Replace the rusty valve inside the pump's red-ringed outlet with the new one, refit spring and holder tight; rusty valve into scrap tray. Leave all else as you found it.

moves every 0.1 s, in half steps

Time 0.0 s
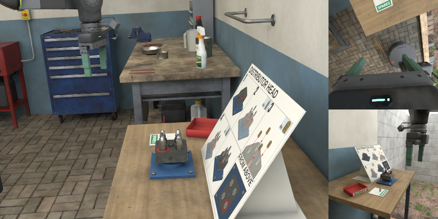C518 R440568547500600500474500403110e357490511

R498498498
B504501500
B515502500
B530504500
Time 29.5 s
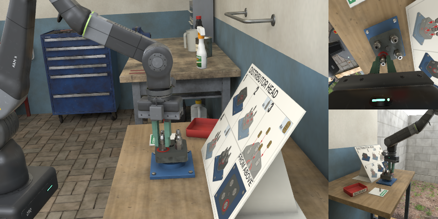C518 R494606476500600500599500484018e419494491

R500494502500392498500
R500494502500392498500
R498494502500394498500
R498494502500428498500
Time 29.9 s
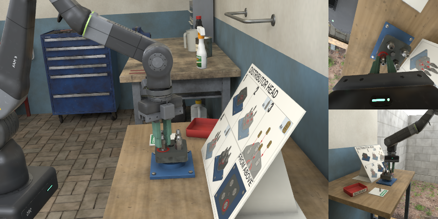C518 R494606476500600500580500560018e419494491

R498496502500472500500
hold
hold
R498486500
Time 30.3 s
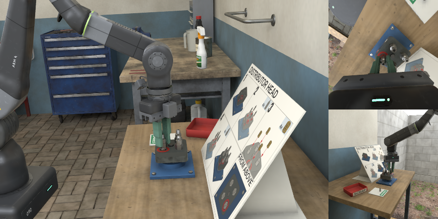C518 R494605476500600500572500569018e419494491

R498474500
R498466498500508500500
R498462498500522500500
R503464492500544500500
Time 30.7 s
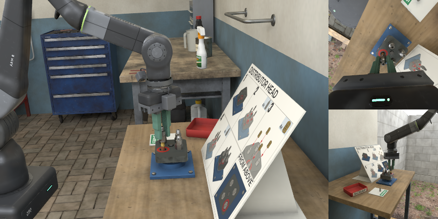C518 R494599476500600500577500563018e415493491

R506474483500564500500
R515492472502582500500
R520506463502596500500
R525522453500602500500
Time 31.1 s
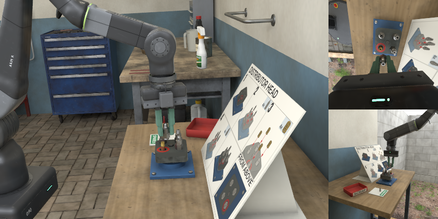C518 R497596470500600501600500509018e418494489

R526534450498602500500
R526542450500602500500
R523544455500602500500
R521544459500602498500
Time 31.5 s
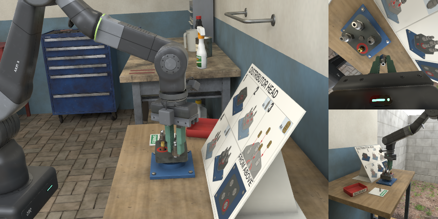C518 R503605460500600501577500436018e427499484

R518544464500600498500
R515542472500594500500
R512538478500582500500
R506530485500560500500
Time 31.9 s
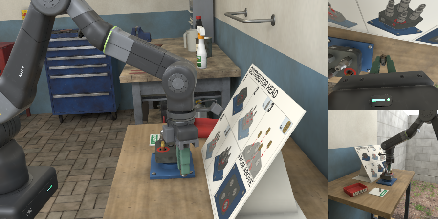C518 R507615453500600500518500402018e435504481

R503524492500538500500
R500518498500518500500
R498514500
R498510500
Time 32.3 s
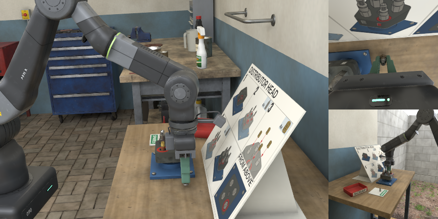C518 R507620452500600500500500400018e437506480

R498508500
R498504500
hold
hold
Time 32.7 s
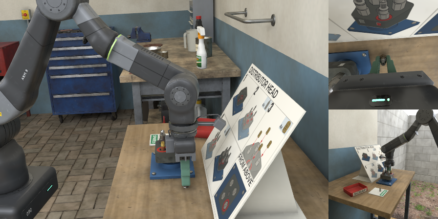C518 R507621452500600500500500400018e438507480

R498498500500500498512
hold
hold
hold
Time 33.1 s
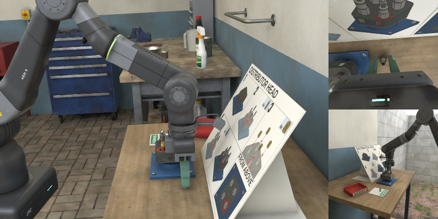C518 R507621452501600500500500400030e438507480

hold
hold
R498482502
R498464502500498500500
R496450502500482500500
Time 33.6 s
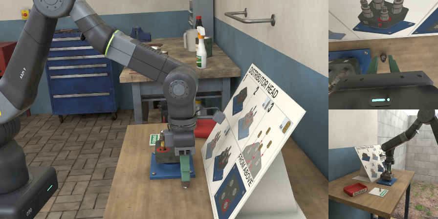C518 R507616452501600500503500400030e436505480

R493444509500460500491
R483440526500432500500
R473442546498408500500
R465448561498398500500
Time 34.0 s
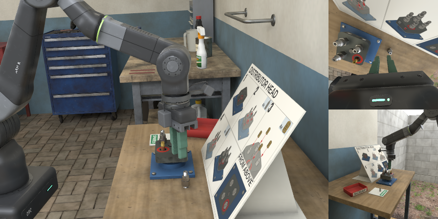C518 R503604459501600500556499417021e428499484

R462454567500396500500
R462466565500394500500
R465478561500398500500
R472496548500416502500
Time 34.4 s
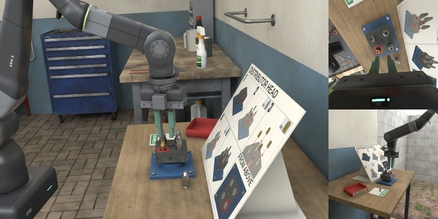C518 R497597471501600500596499471021e417494490

R478510535500440500500
R488516518500468500500
R495516507
R498510500500498500500
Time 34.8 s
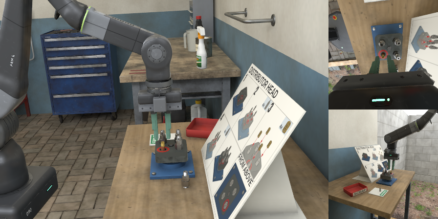C518 R494601476500600500600500500021e416493491

hold
hold
hold
R498514498
R498528498
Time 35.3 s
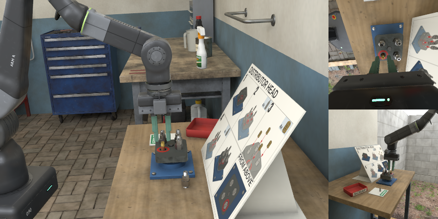C518 R494603476501600500600499500021e417493491

R498526498
R498514500
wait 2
R498498500500500500487
hold
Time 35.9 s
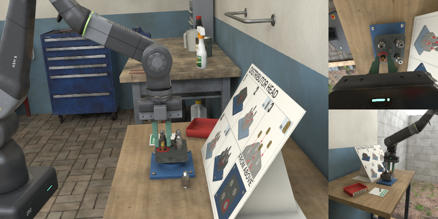C518 R494606476500600500600500500021e419494491

hold
hold
hold
hold
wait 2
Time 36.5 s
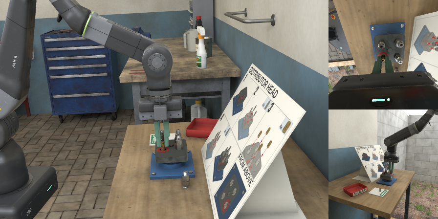C518 R494606476500600500600500500009e419494491

R498482498
R497466494
R498470480
R500488464
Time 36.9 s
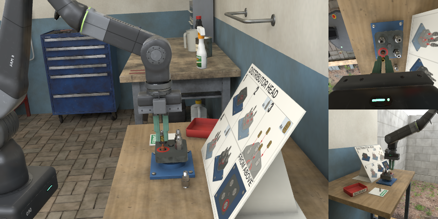C518 R494601473501600500600499500009e417493491

R501516445
R502542433
R502558431
R501562439
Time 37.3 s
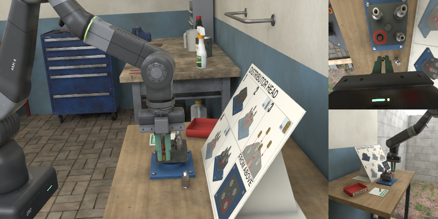C518 R495611459500600501600500500009e423496485

R498560454
R498552468
R498538482
R499528492
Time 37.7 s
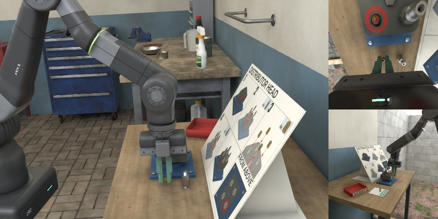C518 R495621453500600500600500500009e430501481

R500520498
R498514500
hold
hold
R498500502500500500512
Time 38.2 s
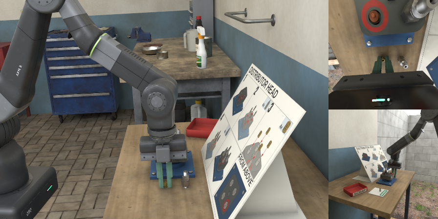C518 R495624453500600500600500500009e432502480

hold
hold
hold
hold
hold
